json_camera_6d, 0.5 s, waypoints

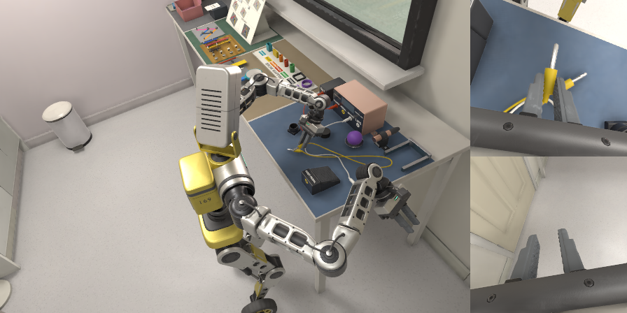R 545 212 997, 65 76 4, -69 61 -38, 27. L 304 -56 1452, -27 80 53, -49 -59 65, 14. Base. Camera 1153, -18 -66 -73
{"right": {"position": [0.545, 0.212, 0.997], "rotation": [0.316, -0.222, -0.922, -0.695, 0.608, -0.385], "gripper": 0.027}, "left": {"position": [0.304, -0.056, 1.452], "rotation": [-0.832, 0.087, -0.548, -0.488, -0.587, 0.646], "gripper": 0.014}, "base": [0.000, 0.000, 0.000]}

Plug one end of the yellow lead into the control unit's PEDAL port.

{"right": {"position": [0.545, 0.212, 0.998], "rotation": [0.317, -0.222, -0.922, -0.695, 0.607, -0.385], "gripper": 0.026}, "left": {"position": [0.335, -0.099, 1.458], "rotation": [-0.478, 0.294, -0.828, -0.876, -0.231, 0.423], "gripper": 0.000}, "base": [0.000, 0.000, 0.000]}
